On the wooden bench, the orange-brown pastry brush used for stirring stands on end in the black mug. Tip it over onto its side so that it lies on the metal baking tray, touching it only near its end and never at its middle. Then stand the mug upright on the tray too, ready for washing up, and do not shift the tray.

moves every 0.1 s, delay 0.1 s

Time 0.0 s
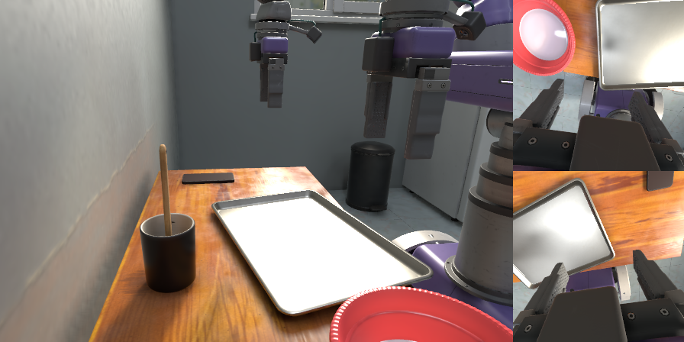C518 R505525444500600500485500599094e554414466 L541527359500600500485500599094e580404357

hold
R498501496500500501500 L500500496
R496502490499499504492 L499500489
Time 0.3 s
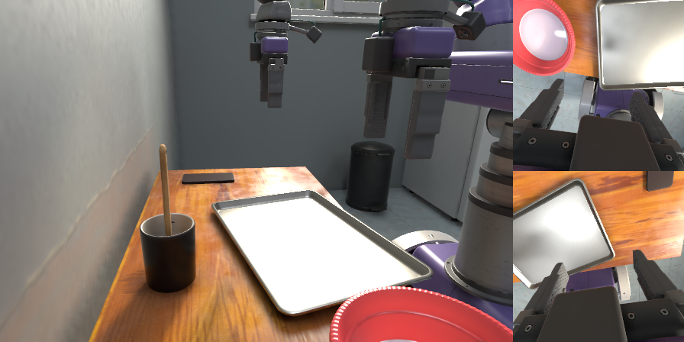C518 R505525444500600500485500599094e554414466 L541527359500600500485500599094e580404357

R492504480498498508500 L499500479
R487506469497497512486 L498500469
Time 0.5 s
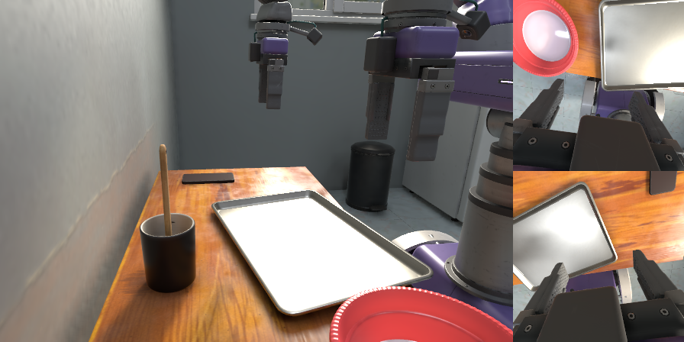C518 R503526442496600499484500599094e554414465 L541527356500600500485500599094e581404356

R484507461497497515500 L499500468
R482507458496497516482 L499500476
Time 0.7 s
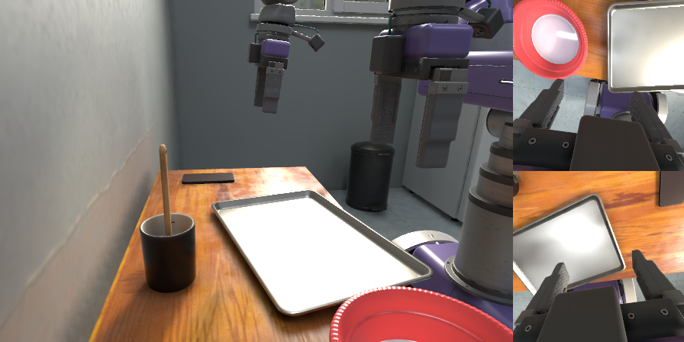C518 R501527434487599496482501598084e554414461 L541527349500600500485500599094e582405352

R482507457496496517500 L499500487
R482507457496496517494 L499500495
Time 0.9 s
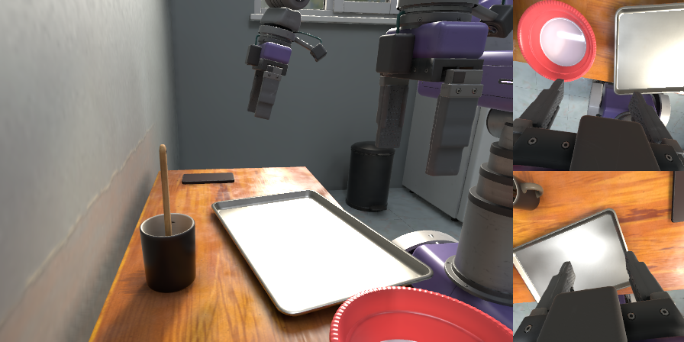C518 R497529425475597493479502598074e555415454 L541527345500600500485500599094e583406349

R483507456496496517500
R482506457496496517494
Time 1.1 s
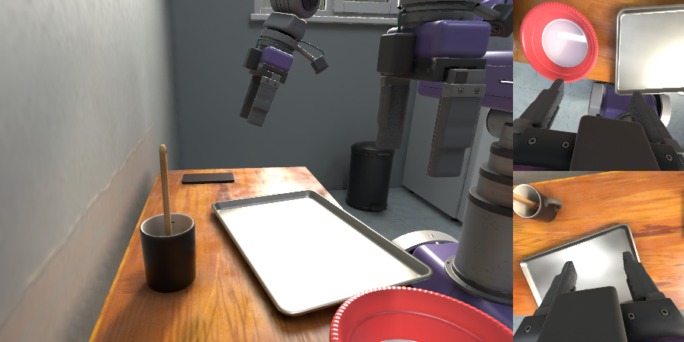C518 R493530416464593489476503597068e556417445 L540527344500600500485500599094e583406348

R482506457496496518500
R482506457496496518493
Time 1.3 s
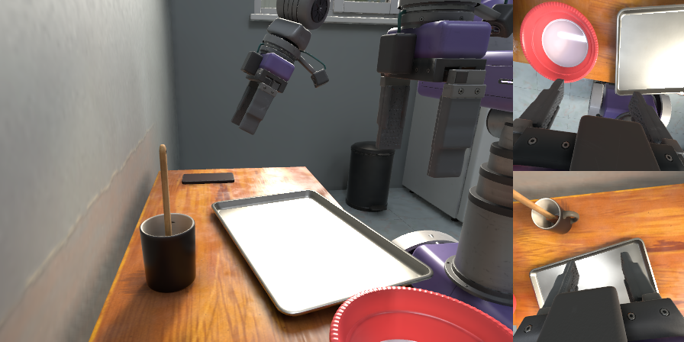C518 R490532407453587485473503596062e559420435 L540527344500600500485500599094e583406348

R483505456496496517500
R483505457495497517495
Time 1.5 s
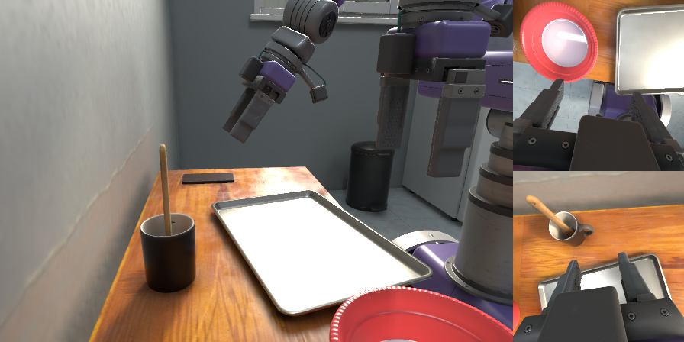C518 R487533397443580480470502595055e563425424 L540527344500600500485500599094e583406348

R483505458496497517500
R483505460496497517500
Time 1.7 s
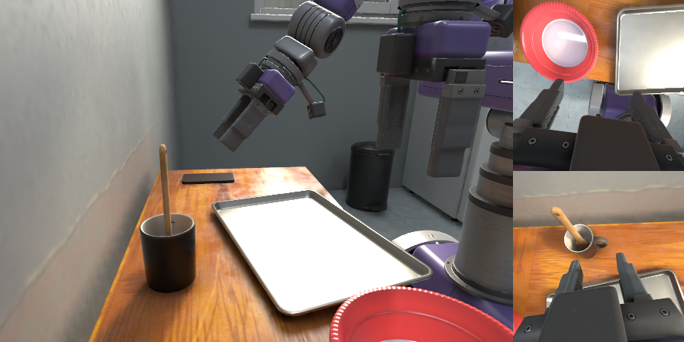C518 R483534388435572476467502594050e568433415 L540527344500600500485500599094e583406348

R487504466497497514500
R492503477498498509500
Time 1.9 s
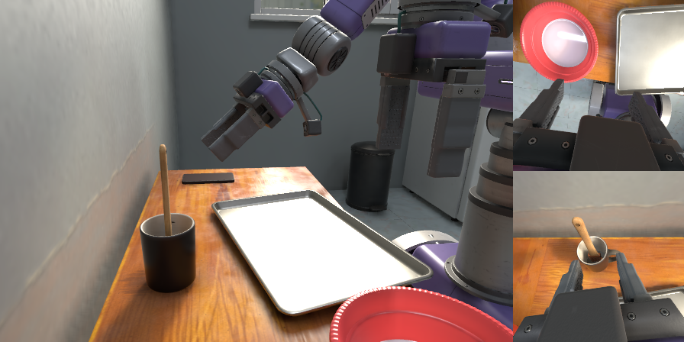C518 R480535379428563472465501593050e573442407 L540527344500600500485500599094e583406348

R495502488499499505500
R498501496499500502497
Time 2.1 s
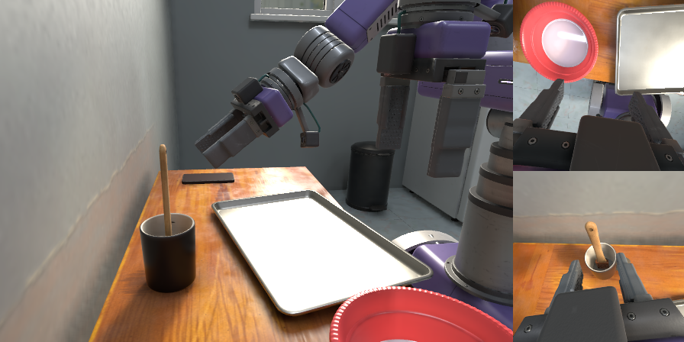C518 R479535375425559470463500593050e576449404 L540527344500600500485500599094e583406348

hold
R500500501500500500500
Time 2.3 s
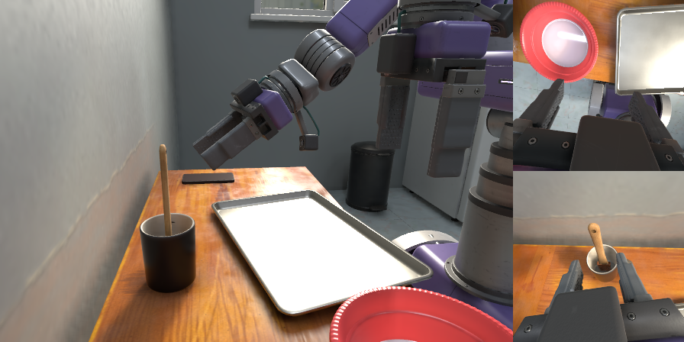C518 R479535374424558470463500593050e577451403 L540527344500600500485500599094e583406348

hold
hold
hold
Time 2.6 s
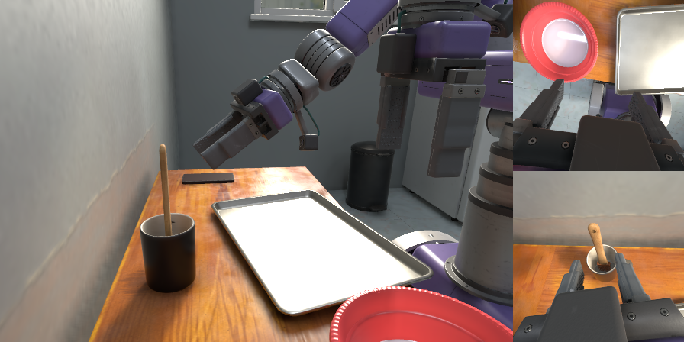C518 R479535375424558470463500593047e577450403 L540527344500600500485500599094e583406348

hold
R497501499499500503500
R494501498498500507500
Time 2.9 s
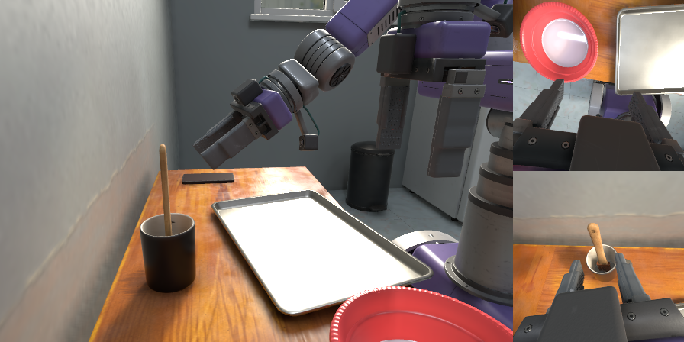C518 R478535375424557470463500593047e577450403 L540527344500600500485500599094e583406348

R490500497496500512500
R487499495494500516500
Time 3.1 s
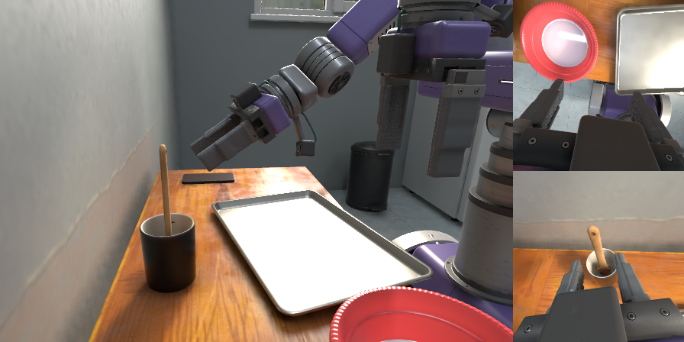C518 R477536374420552469463500593047e578454402 L540527344500600500485500599094e583406348

R486499494493500518500e510545498
R486499494493500519500e501539506
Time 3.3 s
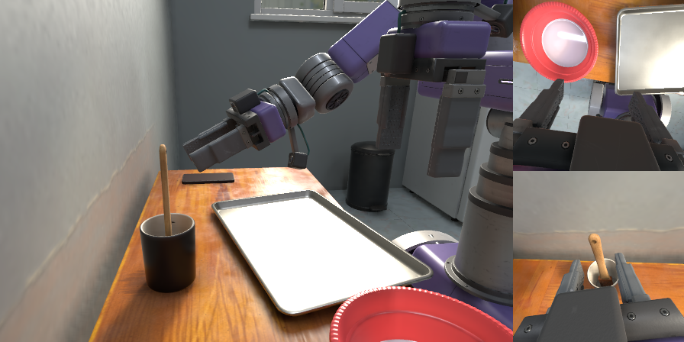C518 R474536373415540466463500593047e581463400 L540527344500600500485500599094e583406348

R486499495493500519500e492534513
R487500496494500518500e486532518
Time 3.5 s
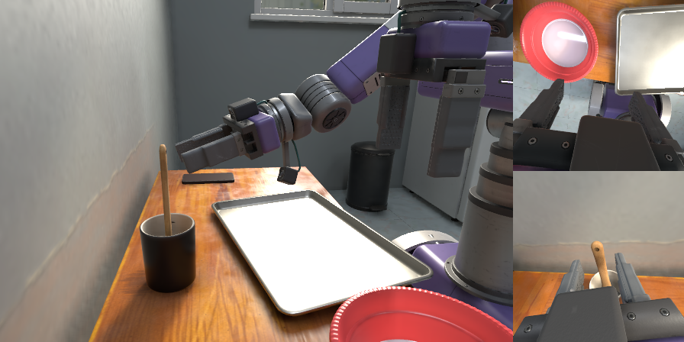C518 R471535371410526464463500593047e581471401 L540527344500600500485500599094e583406348

R488500496494500516500e481528523
R488500496495501514460e476523529
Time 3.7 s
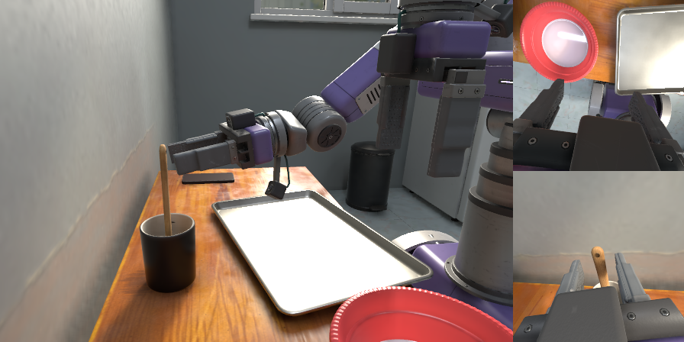C518 R468535370408513463463500593047e579478405 L540527344500600500485500599094e583406348

R490499497496501509460e479516526
R493498499498500505460e486510518
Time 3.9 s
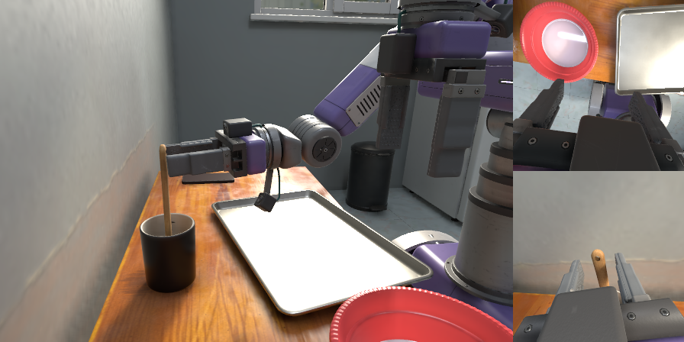C518 R466535369407503464464500593045e573483411 L540527344500600500485500599094e583406348

R497498499500499502462
hold
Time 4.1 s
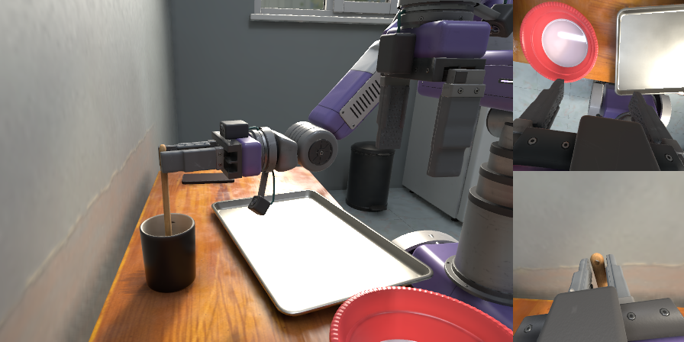C518 R465535369407500464464500593018e570485415 L540527344500600500485500599094e583406348

R499500500500500500500
hold
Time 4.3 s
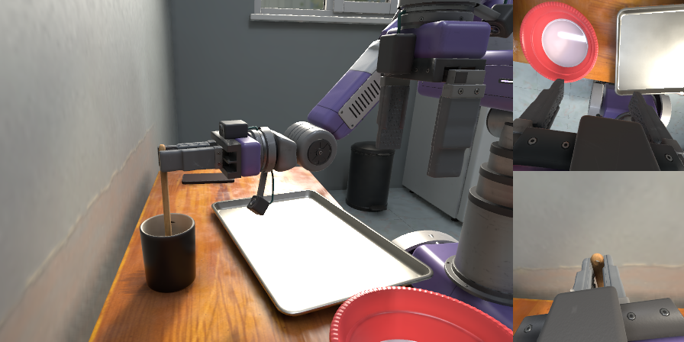C518 R464535369407501464464500593017e570485415 L540527344500600500485500599094e583406348

hold
hold
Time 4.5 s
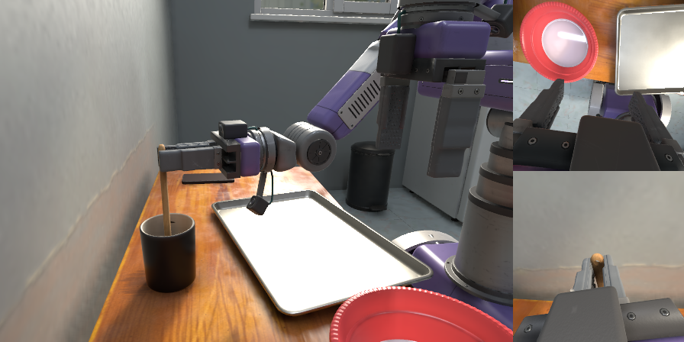C518 R464535369407500464464500593017e570485416 L540527344500600500485500599094e583406348

hold
R500488500
R500474500e500468485
R500457498e501452481
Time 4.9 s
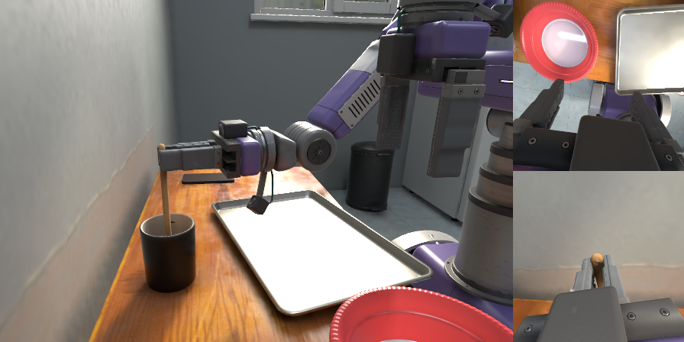C518 R464534369407501464464500593017e570484414 L540527344500600500485500599094e583406348

R501450499
R501454500
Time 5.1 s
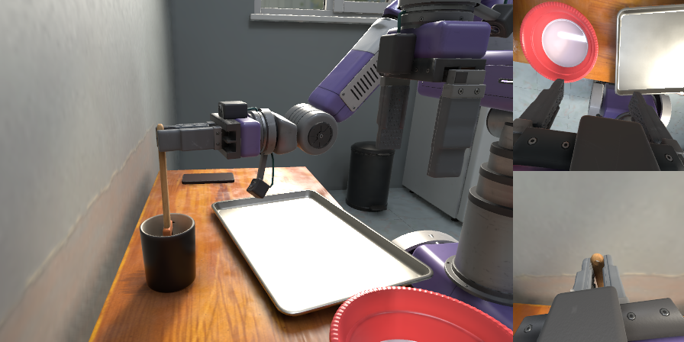C518 R464525369407500464464500593017e570474410 L540527344500600500485500599094e583406348

R500466500
R499483500
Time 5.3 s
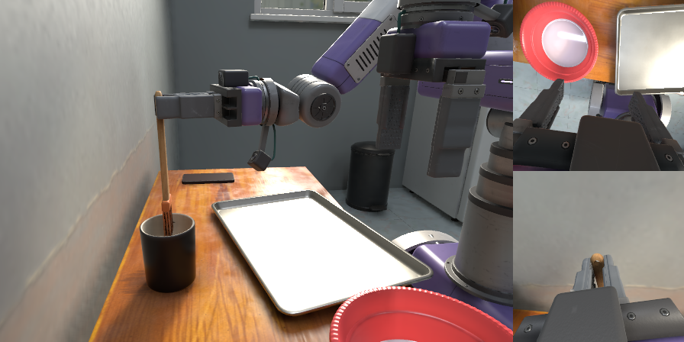C518 R465515369407501463463500593017e572463407 L540527344500600500485500599094e583406348

R499494500 L500500500
hold
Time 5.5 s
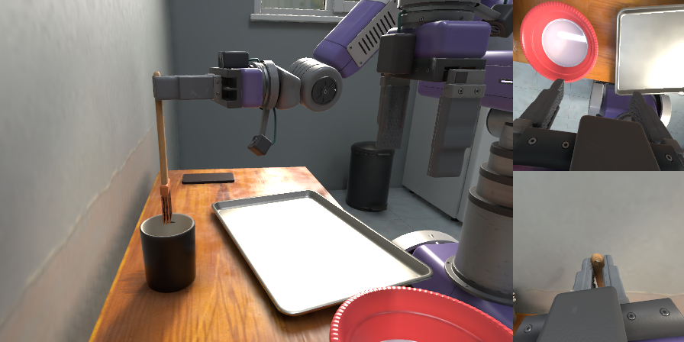C518 R465510369407501464464500593017e572460406 L540527344500600500485500599094e583406348

hold
R503500504499501498500
R508501510498503496500
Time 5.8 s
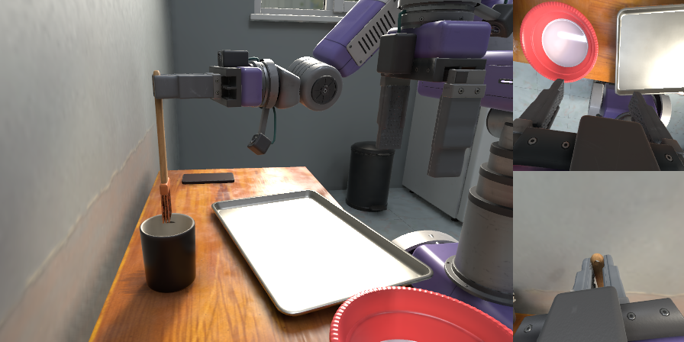C518 R464510369407500464464500593017e572460406 L540527344500600500485500599094e583406348

R515501518497507492500
R521503524495509488500
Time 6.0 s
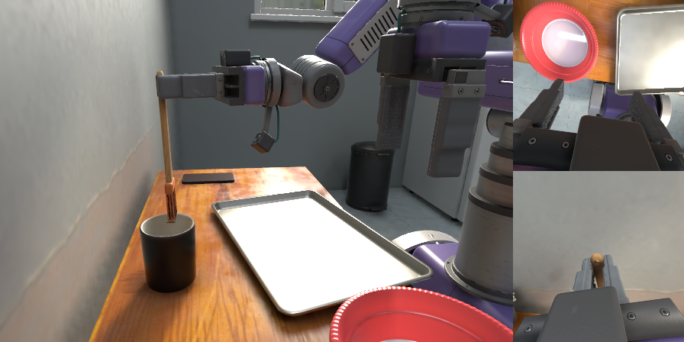C518 R466510371406503465465502594017e573457406 L540527344500600500485500599094e583406348

R525505528494510486500
R526509531494511485500e511468497
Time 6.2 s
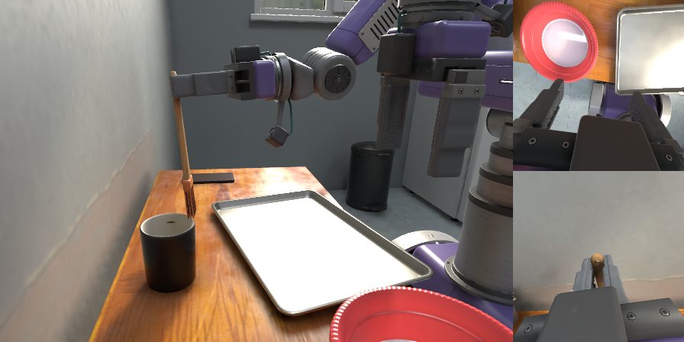C518 R470511376405510471472508596017e576450404 L540527344500600500485500599094e583406348

R526512530494512484500
R526514530493512484500
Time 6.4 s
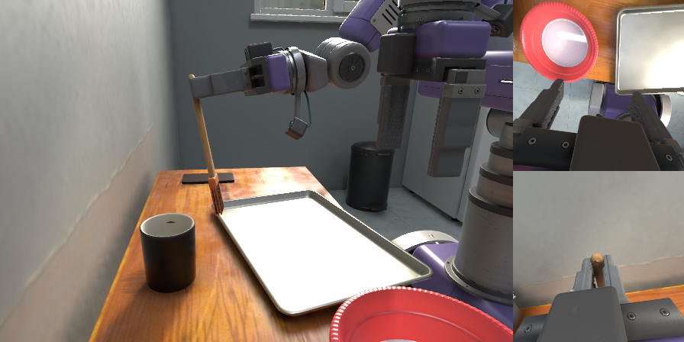C518 R475513383404519478480514597017e578443404 L540527344500600500485500599094e583406348

R525518530493512485500
R524521529494511485500
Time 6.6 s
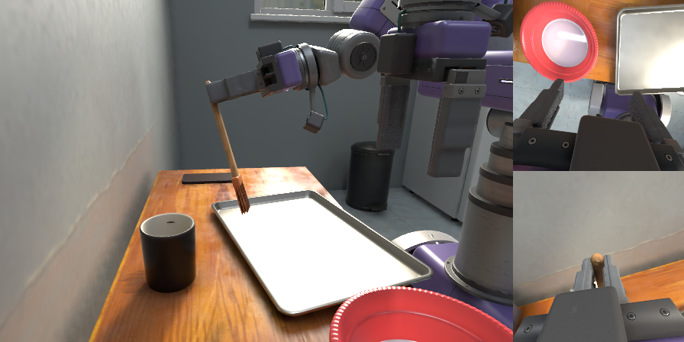C518 R481515389406529485491521597017e579437404 L540527344500600500485500599094e583406348

R524524528494511485500 L497501501500501501500
R524525528494511485500 L493503502500502503500
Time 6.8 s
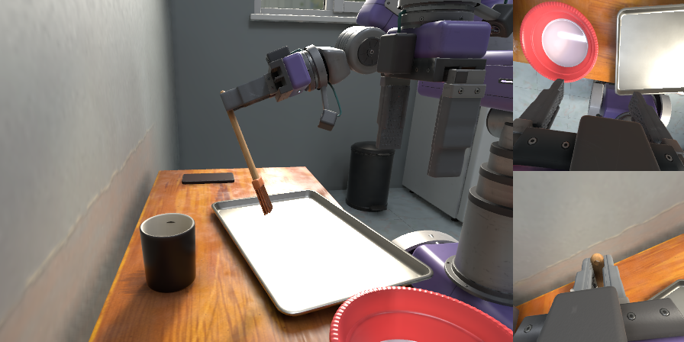C518 R486520395408539491501525597017e579433406 L540527344500600500485500599094e583406348

R523526528494512485500 L486506505501503506500
R523526527494511484500 L480509507501504509500
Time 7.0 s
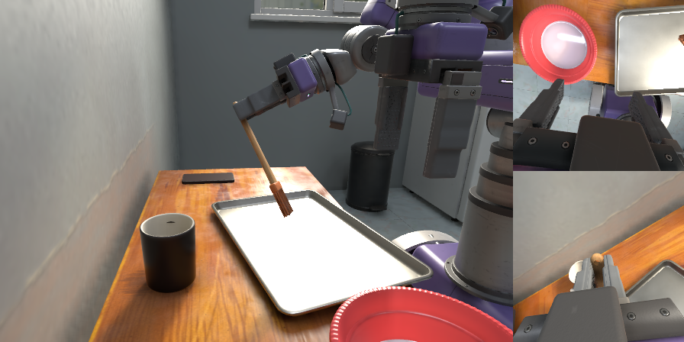C518 R491525402413549497512529595017e577431408 L539527345498600500486500599094e583407348

R523528526494511484500 L476511508502506511500
R522529525494511485500 L473512509502507513500
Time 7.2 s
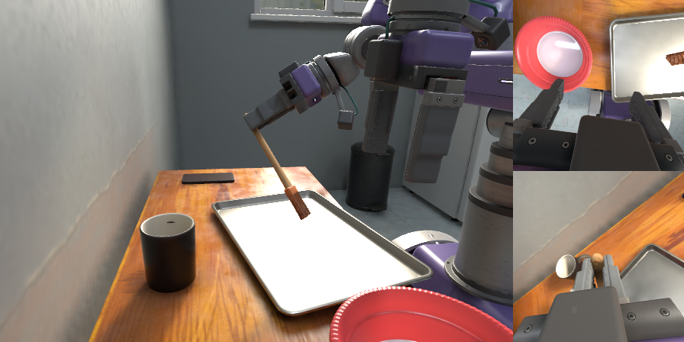C518 R496531407419558501523530592017e575429410 L535529346492600501489498599094e581408348

R522530524494511485500 L471513509502507514500
R521530524493511485500 L471513510502507513500
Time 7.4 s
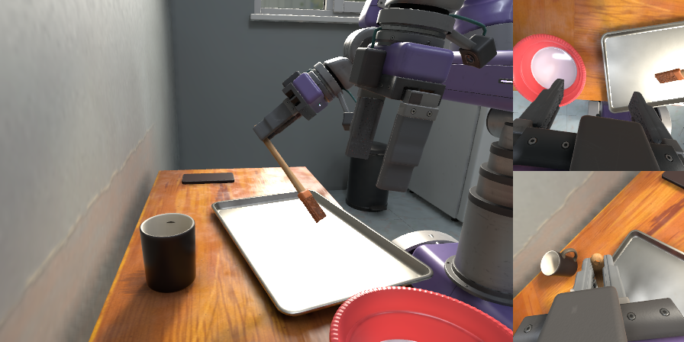C518 R500537413426567505534531589017e572428413 L529531348483599503495496600094e580411347

R520530524493511485500 L471512510501507513500
R520531523494511485500 L471512509501507514500
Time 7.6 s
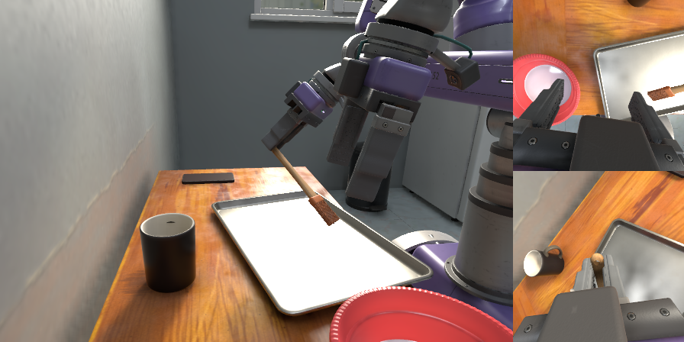C518 R505543418434575507545531584017e568428417 L523534350474596505500495600094e578414346

R520532521494511484500 L472512510502507514500
R518532520494511484500 L472512510502507513500
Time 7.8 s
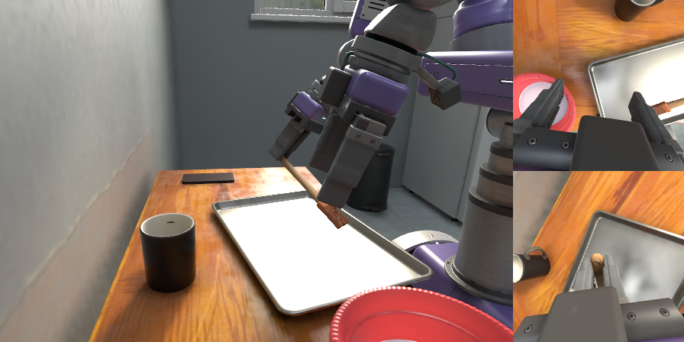C518 R509550423444582509555529579017e564430421 L517537352465593507506495600094e576418346

R517532519493511485500 L472512510502507513500
R517532518493511485500 L471511510502507514500
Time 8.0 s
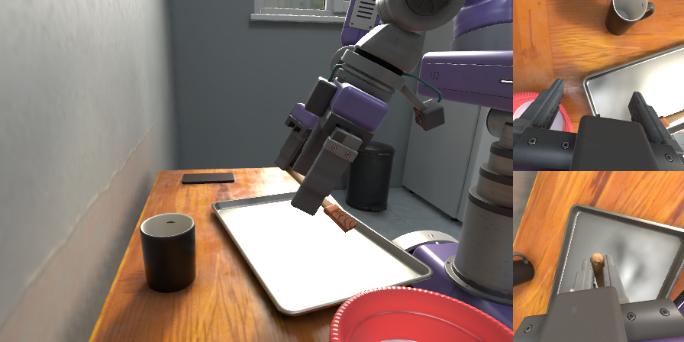C518 R513557428455589510564525573017e560433424 L511540353456589510512494599094e574422344

R515531517494511485500 L472511509502507514500
R513531514494511485500 L472511510502507513500
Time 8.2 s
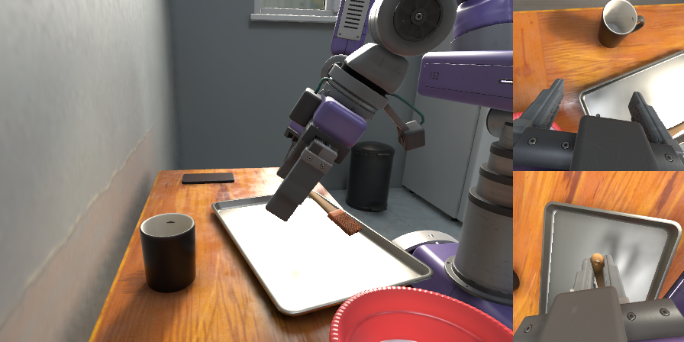C518 R516564432466593509572521566017e555436429 L505542355448585514518495598094e572428342

R510531511494511485500 L473511510502507513500
R508529508494511485500 L473511510501507513500
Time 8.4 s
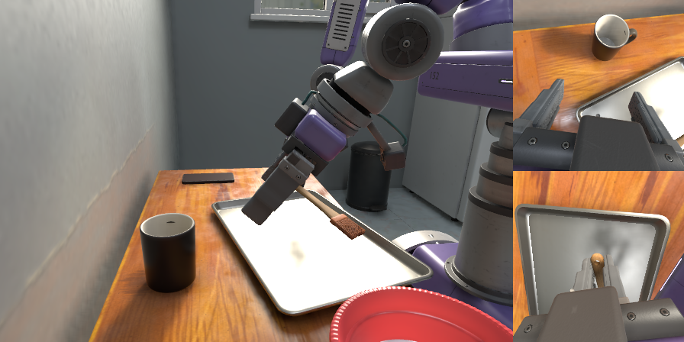C518 R519570435477597507579514559017e553441431 L498544357441579518523496597094e571434340

R505524505494509487500 L476510509501506512500
R503519502495507490500 L479508508502505510500
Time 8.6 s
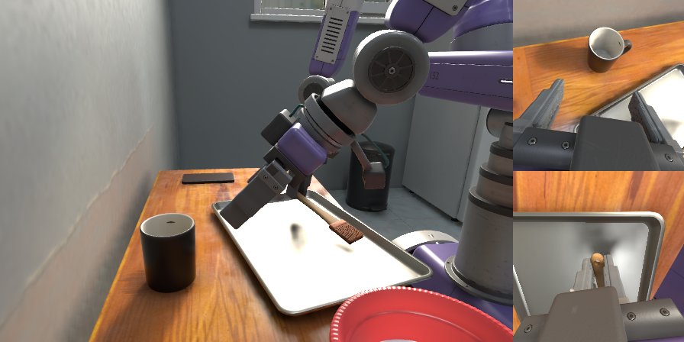C518 R521577437489599505585507552017e552448431 L493547359435573521529497596094e570441338

R501513501497505494500 L485506506501504508500
R500507500499503497500 L491504503501503505500
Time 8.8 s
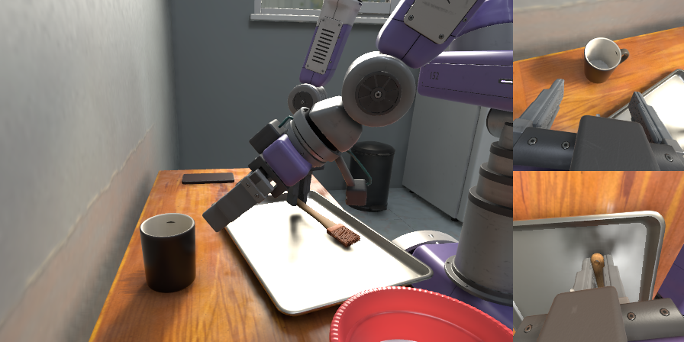C518 R521581437497600501588502547017e551453432 L488549361431568525532499595094e570447337

L496501502
hold
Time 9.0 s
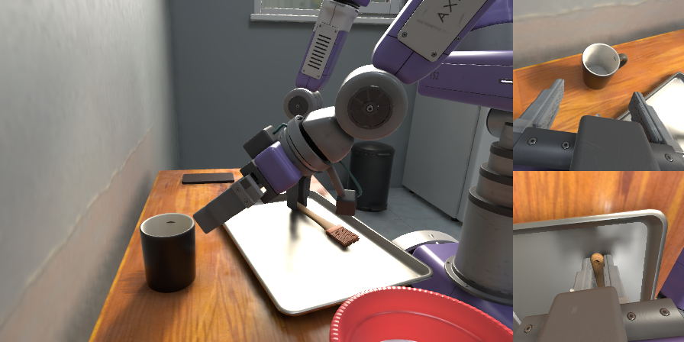C518 R521583437500600500589500545017e551455432 L486550362429565527535500594094e571451336

hold
hold
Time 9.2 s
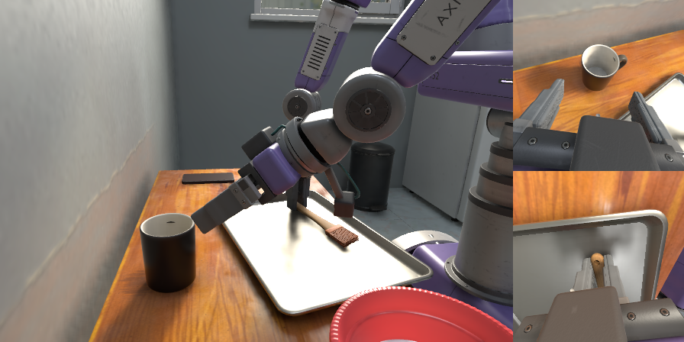C518 R521583437500600500589500545017e551455432 L486550362428564527535500594094e571451336

R500500500500500500526 L495505502500500502500
L489510504501500504500
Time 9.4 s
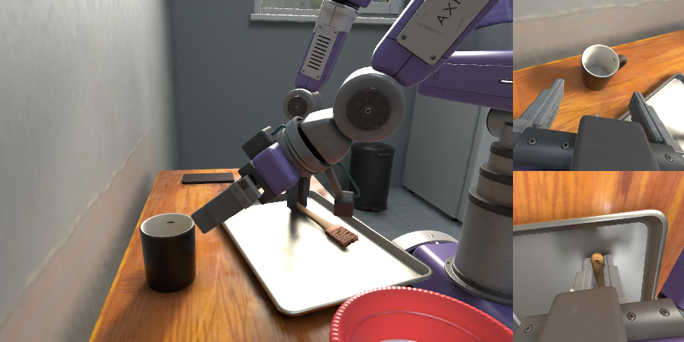C518 R521583437500600500589500545017e551455432 L485550362428564527535500594094e571451336

L481519508503500507500
L474524510504500510500e496550510
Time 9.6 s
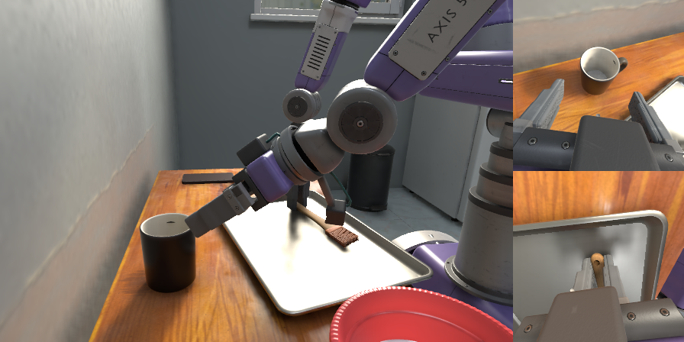C518 R521583437500600500589500545022e551455432 L482552363426561528535500594094e570455336

L471526512504500509500e495552518
L472523511503500507500
